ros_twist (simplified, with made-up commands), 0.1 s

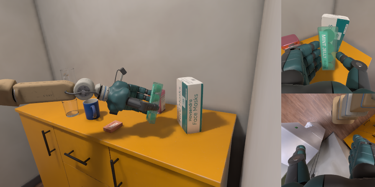R 290 -337 348, 0 0 -100, 0 100 0, 156, tips 0 -96 181, 43 93 184, 14 93 184, -14 93 184, -43 93 184. L 577 414 128, 92 0 -39, 5 -99 10, 51, tips 0 40 180, 43 -37 183, 14 -37 183, -14 -37 183, -43 -37 183. Camera 423 -220 396, 18 93 -32, 97 -21 -8

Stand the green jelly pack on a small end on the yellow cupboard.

right_twist: {linear: {x: 0.001, y: -0.003, z: -0.001}, angular: {x: 0.00, y: 0.00, z: 0.00}}
right_gripper: {position: 0.156}
right_thumb: {thumb_x: 0.000, thumb_y: 0.000, thumb_z: 0.000}
right_index: {index_x: 0.000, index_y: 0.000, index_z: 0.000}
right_middle: {middle_x: 0.000, middle_y: 0.000, middle_z: 0.000}
right_ring: {ring_x: 0.000, ring_y: 0.000, ring_z: 0.000}
right_little: {little_x: 0.000, little_y: 0.000, little_z: 0.000}
left_twist: {linear: {x: 0.043, y: -0.043, z: -0.055}, angular: {x: 0.21, y: -0.64, z: 0.18}}
left_gripper: {position: 0.036}
left_thumb: {thumb_x: 0.000, thumb_y: 0.000, thumb_z: 0.000}
left_index: {index_x: 0.000, index_y: 0.000, index_z: 0.000}
left_middle: {middle_x: 0.000, middle_y: 0.000, middle_z: 0.000}
left_ring: {ring_x: 0.000, ring_y: 0.000, ring_z: 0.000}
left_little: {little_x: 0.000, little_y: 0.000, little_z: 0.000}
